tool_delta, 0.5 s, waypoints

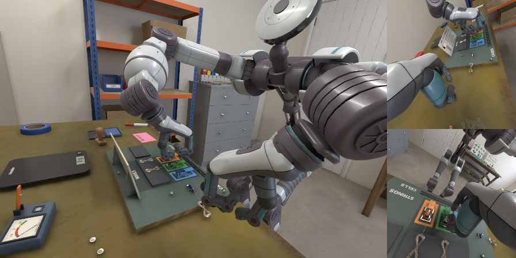R -31 306 595, 5 100 4, 92 -6 39, 2, tips 25 41 133, 27 75 136, 9 54 93. L 90 251 278, 0 100 0, 88 0 -47, 3, tips 24 -42 133, 27 -76 136, 9 -54 93. Base. Camera 357, 3 31 95, 100 -9 0

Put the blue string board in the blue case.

R361501491507498508500t500500500m500500500 L500500499500500500501t500500500i499500500m500500500 B500500500
